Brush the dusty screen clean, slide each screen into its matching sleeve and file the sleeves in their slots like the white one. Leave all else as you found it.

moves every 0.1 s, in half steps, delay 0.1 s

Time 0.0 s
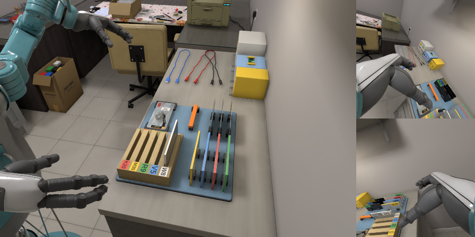C541 R456582312547552572586492449096t515488623i521606624m504606625e414602231 L455576431577552462469478407096t515512623i521394624m504394625e364582468

hold
L500500498
L503504490496504500500
L508508475488508503500
L512512461480514503500
L514514443472520506500
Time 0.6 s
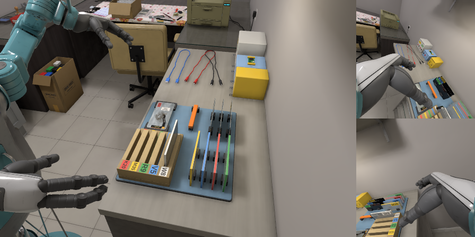C541 R456582312547552572586492449096t515488623i521606624m504606625e414602231 L455576429575551458467475409096t515512623i521394624m504394625e365582468

L513516427462524508500e524498502
L510516411455526511500e526498504
L506514397447528515500e530500506
L501506386437532520500
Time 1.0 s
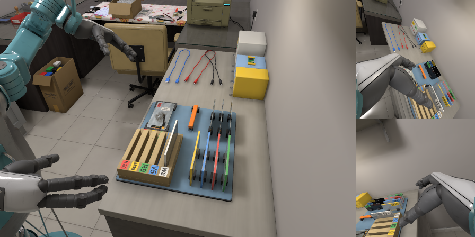C541 R456582312547552572586492449096t515488623i521606624m504606625e414602231 L457580410561539431454447429096t515512623i521394624m504394625e372582469

L494496380427532525500
L486482379420530533500
L478470381414528541500
L479456387409524552500
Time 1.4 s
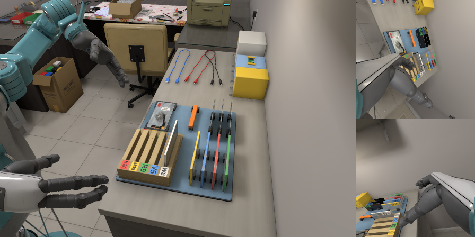C541 R456582312547552572586492449096t515488623i521606624m504606625e414602231 L455578387541511409457415470096t515512623i521394624m504394625e380583469

L484442399406520562500
L493432414404518572500
L506430434405514582500
L525434448410508592500
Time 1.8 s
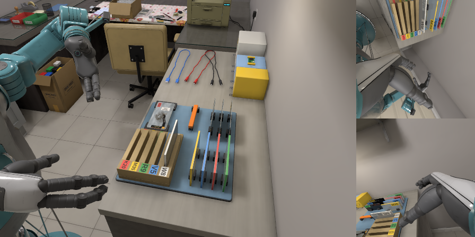C541 R456582312547552572586492449096t515488623i521606624m504606625e414602231 L450564365533466412500407537096t515512623i521394624m504394625e393585468

L548442463412504602500
L573448481413498610500
L596452504413490616500
L612462525415486620500
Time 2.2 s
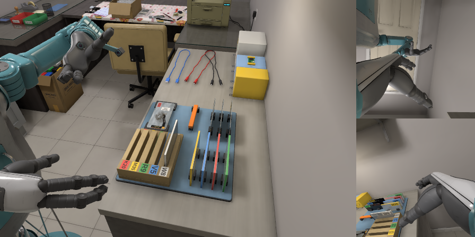C541 R456582312547552572586492449096t515488623i521606624m504606625e414602231 L464550359570456444553479582096t515512623i521394624m504394625e409588463

L614482535417484619500
L608512535421482619500e541508479
L596540530425482617500e541512477
L582564523431482615500
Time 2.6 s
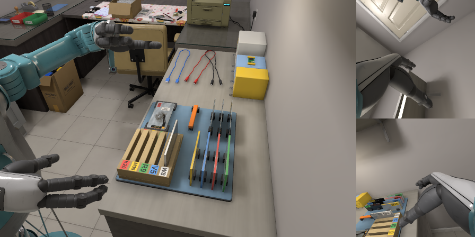C541 R456582312547552572586492449096t515488623i521606624m504606625e414602231 L488551365594508466521565573096t515512623i521394624m504394625e417589458

L563574514437482608500
L542586505444482604500
L524590498454480599500
L506588496462480593500
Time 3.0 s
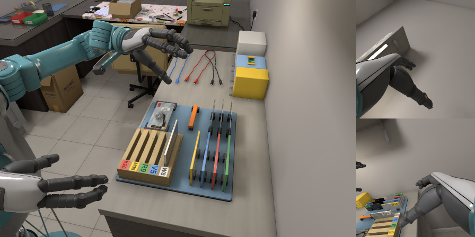C541 R456582312547552572586492449096t515488623i521606624m504606625e414602231 L498567367574556463460581542096t515512623i521394624m504394625e423590455

L491580491469482584500
L481572489475484576500
L475562490482484565500
L471552492488486557500
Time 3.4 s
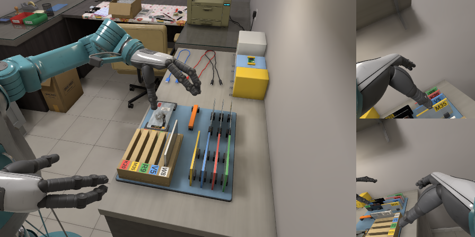C541 R456582312547552572586492449096t515488623i521606624m504606625e414602231 L495587365530583453410541516096t515512623i521394624m504394625e429591450

L474542494491488547500
L478532493494492536500
L482522495498494526500
L488512497499496516500
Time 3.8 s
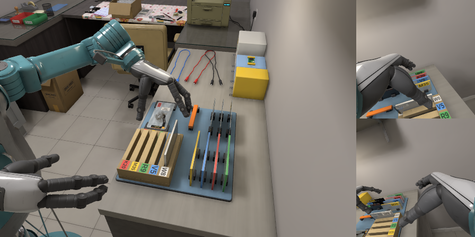C541 R456582312547552572586492449096t515488623i521606624m504606625e414602231 L489595364508586450401514507096t515512623i521394624m504394625e431591448

L494506498501498508500
L498502500
hold
hold
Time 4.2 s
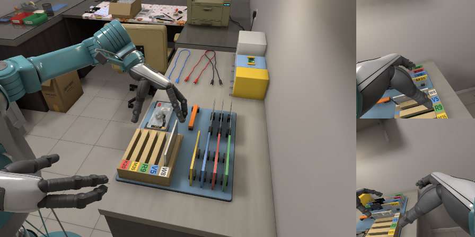C541 R456582312547552572586492449096t515488623i521606624m504606625e414602231 L487597363502587450400506506096t515512623i521394624m504394625e432591447

hold
B500503500
B499510498
B498520496
B497530495
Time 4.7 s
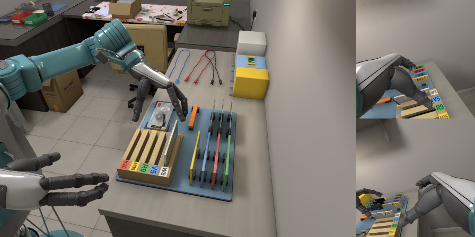C541 R457582314547551572586493449096t515488623i521606624m504606625e414602233 L488597365502587450400506506096t515512623i521394624m504394625e432591449

B496539494
B496547492
B496554490
B495560489
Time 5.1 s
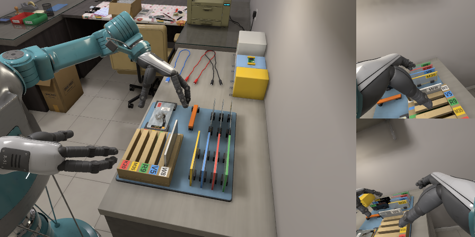C541 R458582330549551571585493447096t515488623i521606624m504606625e414602248 L490597380501587450401506508096t515512623i521394624m504394625e436591463

B494564489
B494566489
B494567488
B495567488
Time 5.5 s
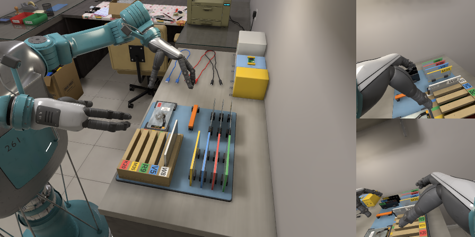C541 R461582358551552569583492444096t515488623i521606624m504606625e414602280 L496597407499587450401506512096t515512623i521394624m504394625e445591494

B495565489
B495561489
B495556490
B495549491
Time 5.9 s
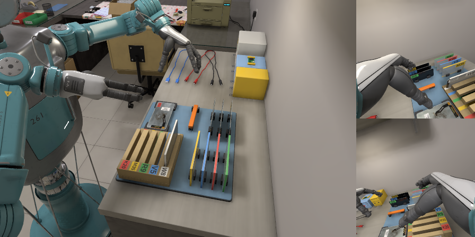C541 R465582379553552567581492442096t515488623i521606624m504606625e415602299 L501597427498587450401506515096t515512623i521394624m504394625e452591513

B496542493
B497534494
B498525496
B499515497
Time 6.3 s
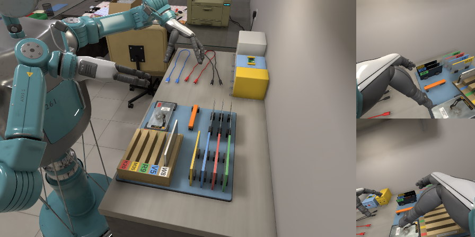C541 R468582394555552566580492440096t515488623i521606624m504606625e416602317 L504597441497586450402506517096t515512623i521394624m504394625e458591530

hold
hold
hold
hold
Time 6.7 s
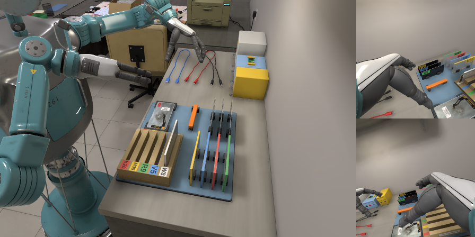C541 R468582395555552566579493440096t515488623i521606624m504606625e417602320 L505597442497587450402506517096t515512623i521394624m504394625e459591533

hold
hold
hold
L502502498t500497501i500503501m500503500
L504506496t500492501i500508501m500509500
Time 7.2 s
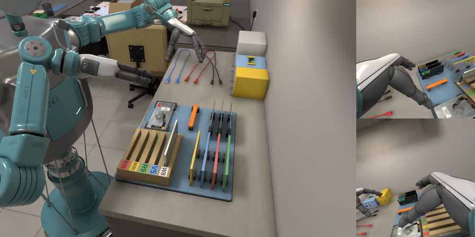C541 R468582395555552566579493440096t515488623i521606624m504606625e417602320 L505597443497587450402506517096t515512623i521394624m504394625e459591533

L509514489t500488501i500511501m500512500
L513520485t500488500i500512500m500512500
L517526481t500489500i500511500m500512500
L521532477t500488500i500511500m500512500
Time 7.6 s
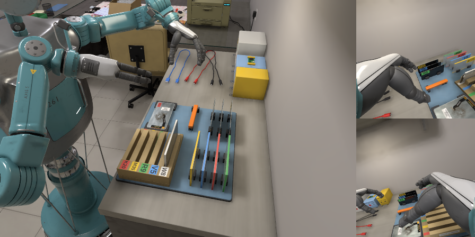C541 R468582396555552566579493440096t515488623i521606624m504606625e417602320 L507599441497587450402506517079t515500624i521407626m504406625e460592531

L522536475t500487500i500511500m500512500
L520538471t500488500i500511500m500512500
L518540473500502500500t500490500i500512500m500512500
L516540473t500491500i500511500m500510500
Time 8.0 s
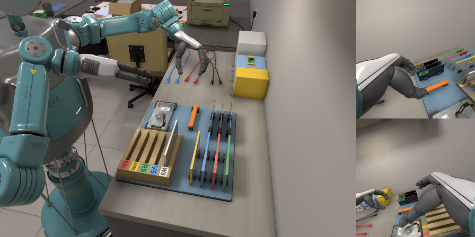C541 R468582396555552566579492440096t515488623i521606624m504606625e417602320 L511607435496587450402506517049t515485624i521421626m504421625e463595527

L512542473t500492500i500506500m500505500
L510540473t500497500i500503500m500503500
L506540476t500501500i500502500m500501500
L504540476t500496499i500504499m500503499
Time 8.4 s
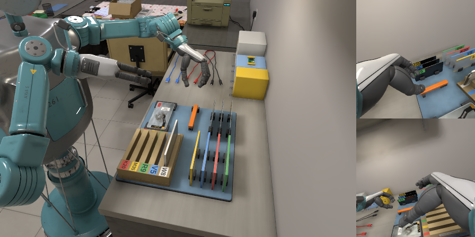C541 R468582396555552566579492440096t515488623i521606624m504606625e417602320 L513615430496587450402506518030t515476625i521431626m504430625e465599523

L502540476t500498500i500500499m500501500
L501538478i500499500
L499532480
L497526484e502508494
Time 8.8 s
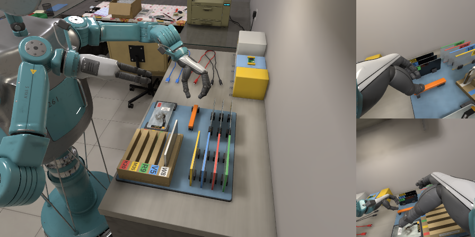C541 R468582396555552566579492440096t515488623i521606624m504606625e417602320 L514624425496587450402506518027t515475624i521432625m504432625e466604519

L499518490
L500510494
L500506496
hold
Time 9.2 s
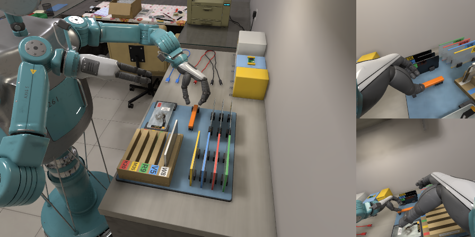C541 R468582396555552566579492440096t515488623i521606624m504606625e417602320 L514628422496587450402506518028t515475625i521432625m504432625e466605518

hold
hold
L500514494
L499528486
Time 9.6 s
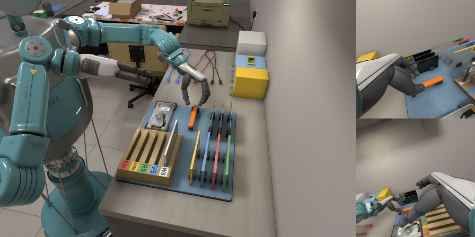C541 R468582396555552566579492440096t515488623i521606624m504606625e417602320 L514628422496587450402506518028t515475625i521432625m504432625e467605518

L499536480498500500500
L499534480
L499530482
L499524486
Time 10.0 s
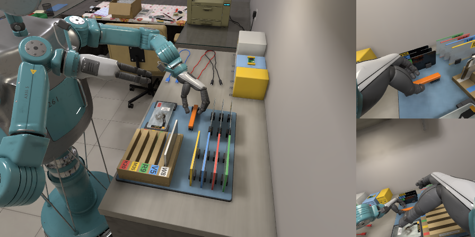C541 R468582396555552566579493440096t515488623i521606624m504606625e417602320 L513636418496586449402506518028t515475625i521432625m504432625e467609515

hold
L498504498
hold
L500500500
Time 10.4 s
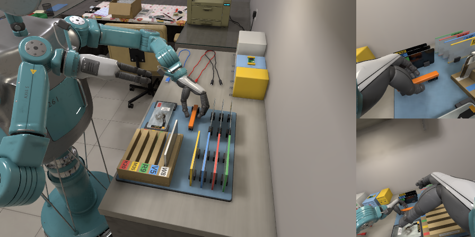C541 R468582396555552566579492440096t515488623i521606624m504606625e417602320 L513638416496586449402506518028t515475625i521432625m504432625e467611514

Lt501492500i500504500m500505500
Lt501486498i501510498m500509497
Lt502481494m500509496
Lt503482493i500509497m500509496
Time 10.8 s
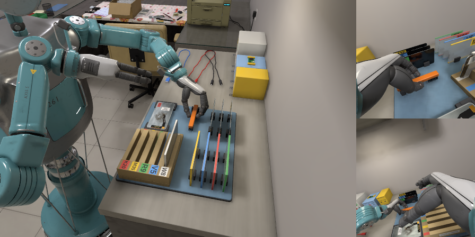C541 R468582396555552566579492440096t515488623i521606624m504606625e417602320 L513638416496586449402506518013t516466624i522438625m504438624e467611514

Lt502482493i500509497m501509496
Lt501482492
Lt500482492
Lm500508496
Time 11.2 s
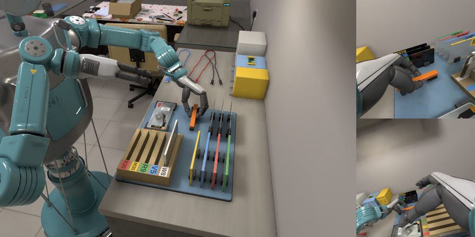C541 R468582396555552566579493440096t515488623i521606624m504606625e417602320 L513638416496586449402506518010t517464623i523438624m505439623e467611514

hold
hold
L500488500
L498474502
L483466511
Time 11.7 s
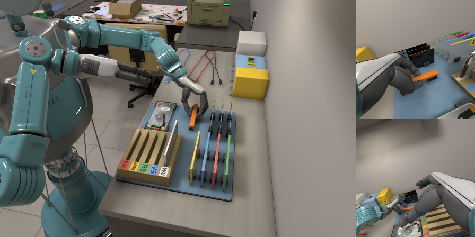C541 R468582396555552566579493440096t515488623i521606624m504606625e417602320 L513636416496586449402506518010t517464622i523438624m505439623e467610514

L465466524
L446476539e481482547
L433490548e472484558
L427498553e464488562
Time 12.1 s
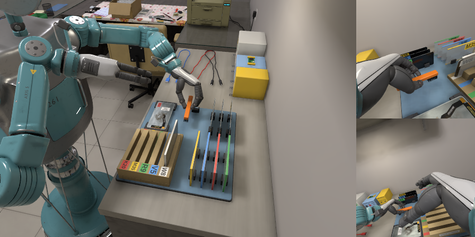C541 R468582396555552566579493440096t515488623i521606624m504606625e416602320 L507631421496586449402507518010t517464622i523438624m505439623e465607520

L425498553e460488561
L425500551e458486559
L433502548
L454512533
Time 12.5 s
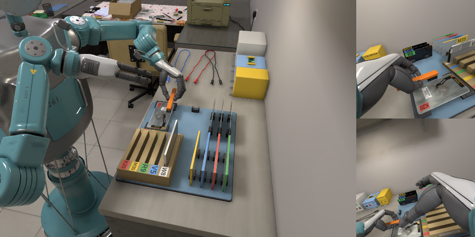C541 R468582396555552566579493440096t515488623i521606624m504606625e417602320 L491630433497586449402507518010t517464622i523438624m505439623e457605533

L477518517
L490516505
hold
hold
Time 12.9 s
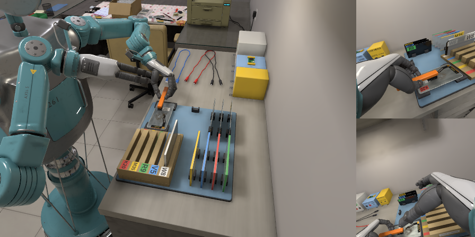C541 R468582396555552566579493440096t515488623i521606624m504606625e417602320 L485633437496586449402506518010t517464622i523438624m505439623e452604539

hold
R508502498496500500500t500505501i500495501m500494500 L500506500500502502500
R517506491492498502500t500511501i500489501m500489500 L500512500500504502500
R531512484486496505500t500511501i500488501m500488500 L500516502500504502500
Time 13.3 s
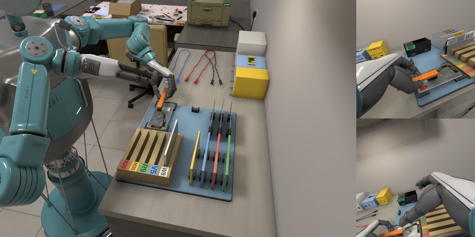C541 R469583395555553565579492440096t515491624i521602625m504603625e417602320 L485634437495586449402505519010t517464622i523438624m505439623e452604539

R543518477480494507500t500512500i500489500m500488500 L500514498
R553522475474492508500t500512500i500489500m500488500 L499510486500502500500
R558524472472492508500t500512500i500489500m500488500 L496504468
R562524470473494510500t500512500i500489500m500488500 L493502448
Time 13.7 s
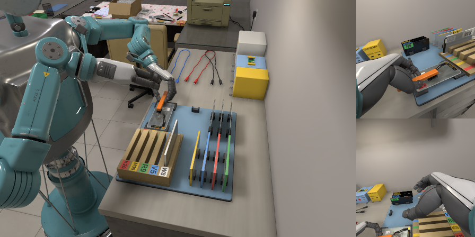C541 R480588389547567557583487446061t515509624i521584626m504585625e415601319 L484636435494586449402505521010t517464622i523438624m505439623e453606537

R562524470473494510500t500511500i500489500m500488500 L490502435
R560524470472492508500t500510500i500488500m500488500e506480504 L490502440
R558524470472492508500t500509500i500487500m500488500 L495502458500500500500
R558522472472494508500t500510500i500488500m500488500 L501502492
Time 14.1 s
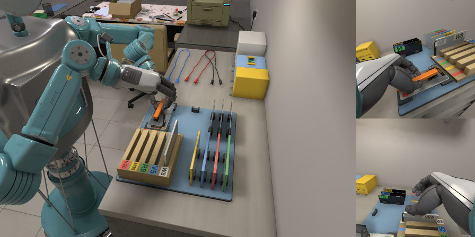C541 R491593383540579546587483453037t515520625i521572626m504571625e416598319 L482636424493586449402505521010t517464622i523438624m505439623e460611527

R560524474472494508500t500510500i500493500m500495500 L507502524
R560526472472492508500t500503500i500498500 L513500551
R560524472472492508500t500504499i500495499m500497499 L516500563e460466563
R560524472471494510500t500502500i500498500m500497500 L516500557e461468555
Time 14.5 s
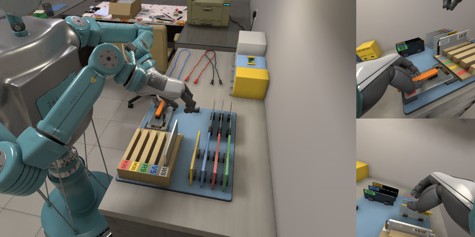C541 R503598376532590531590481462020t515529625i521563626m504564625e420595322 L484636430493586449402505521010t517464622i523438624m505439623e458610530

R560524474470494508500t500503499i500497499m500499499 L511500541
R560526474472492508500t501509498i500495498m500498499 L504502508
R560528472472492508500t500501500i500501500m500499500 L498502474
R558532472472494508500t500504499i500498499m500498500 L495502446
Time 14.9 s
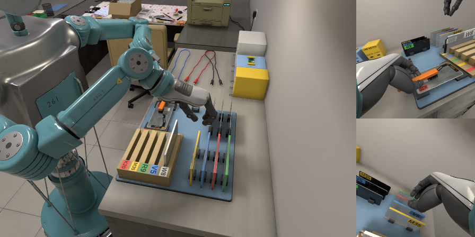C541 R515604370524596513594481471009t516535623i521557624m504561624e425591329 L486636435493586449402505521010t517464622i523438624m505439623e452605538

R557536474474494508500t500508497i500495498m500497499 L492502434
R543544481480494505500t499498501i500503501m500501501 L492500440
R527552488486496503500i500505502m500502501 L493500458
R514546493 L499500490
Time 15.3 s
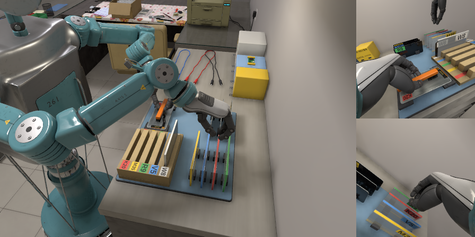C541 R525613364518598498596482478007t515537623i521558624m504560625e430589338 L484636423493586449402505521010t517464622i523438624m505439623e460610527

R504530498 L507502522
R500516500 L513502551
Re500496498 L516500565
L516500559
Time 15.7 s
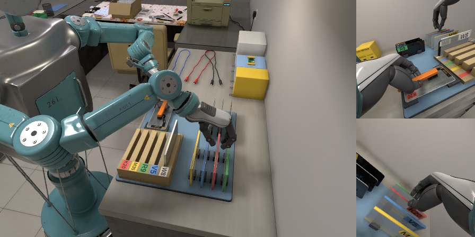C541 R526618363518598496596482479013t515533624i521561626m504561625e430592338 L487636431493586449402505521010t517464622i523438624m505439623e456608533

L513500541
L504502508
L498502476
L493502446e539516451
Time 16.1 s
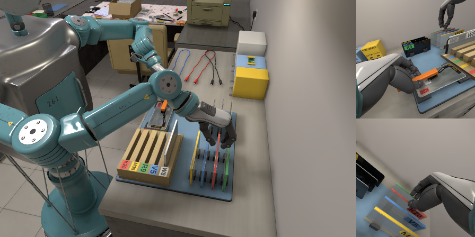C541 R526618363518598496596482479014t515533624i521561626m504561625e430592338 L488636434493586449402505521010t517464622i523438624m505439623e454607535

R500500500 L490500433
L492500440
L495498456
L504488476
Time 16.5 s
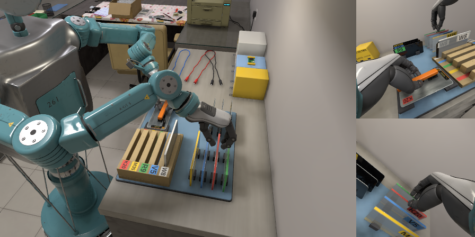C541 R526618363518598496596482479014t515533624i521561626m504561625e430592338 L486636422493586449402505521010t517464622i523438624m505439623e462611524

L513476489
L524470494
L528474494
L520484495
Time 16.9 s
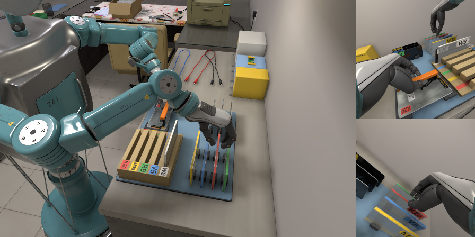C541 R526618363518598496596482479014t515533624i521561626m504561625e430592338 L489631420493586449402505521010t517464622i523438624m505439623e463609522

hold
hold
L500500502
L502500502
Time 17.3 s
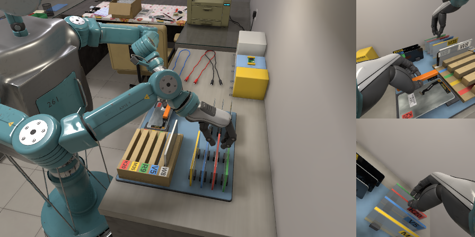C541 R526618363518598496596482479014t515533624i521561626m504561625e430592338 L491630420493586449402505521010t517464622i523438624m505439623e464608521

L514502499
L528502496
L550502493498500500500
L572504491e509496485
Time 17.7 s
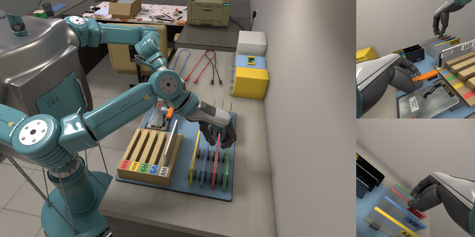C541 R526618363518598496596482479014t515533624i521561626m504561625e430592338 L497630419493586449402505521010t517464622i523438624m505439623e465608520

L580508491e513494479
L576514491
L552522493
L526530498
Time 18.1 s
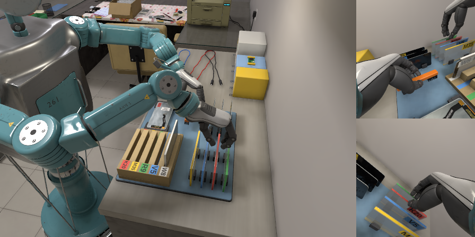C541 R527618363518598496596482479014t515533624i521561626m504561625e430592338 L512633417493586449402505522010t517464622i523438624m505439623e467608515

L508530499
L502522500
L500514500
hold
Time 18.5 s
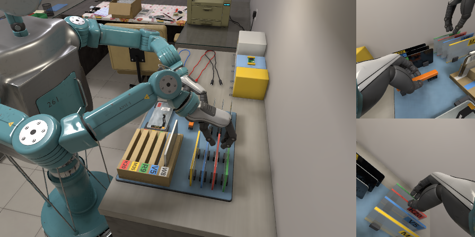C541 R526618363518598496596482479014t515533624i521561626m504561625e430592338 L513638416493586449402505521010t517464622i523438624m505439623e467610515

hold
hold
Lt497508500i500496500m500495499
hold
Lt497508500i500496500m501495499
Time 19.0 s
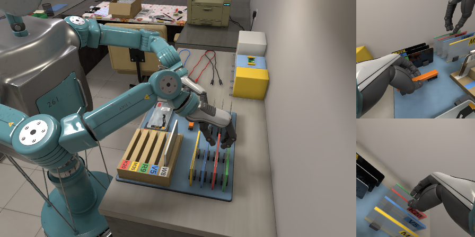C541 R526618363518598496596482479014t515533624i521561626m504561625e430592338 L513638417493586449402505521012t517465622i523437624m505438623e466611515

Li500495500m501494501
Lt499502501i499498500m500497502
Li499499501m499500502
Lt499500502i499501501
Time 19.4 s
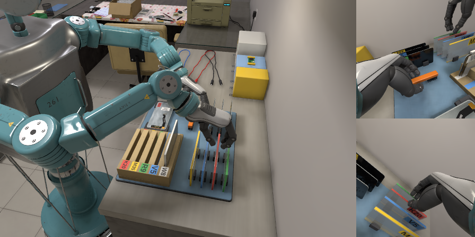C541 R526618363518598496596482479014t515533624i521561626m504561625e430592338 L513638417493586449402505521026t514473623i523432624m505431623e466611515

Lt499500501m499501501
Li499501500
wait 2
L501488508t502507500i500494500m500494500
L499476514t502513500i500488500m500489500
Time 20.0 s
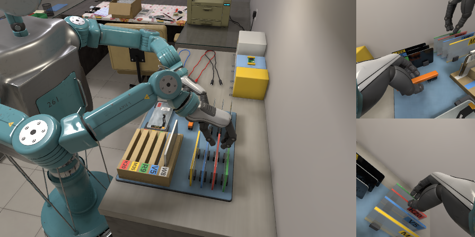C541 R526618363518598496596482479014t515533624i521561626m504561625e430592338 L513638417493586449402505521026t513473624i521432625m504432625e466610515

L493462522504500498500t502517500i500484500m500484500
L481458523510500497500t501518500i500483500m500483500
L463468516522500499500t500518500i500483500m500483500
L446484505530500498500i500488500
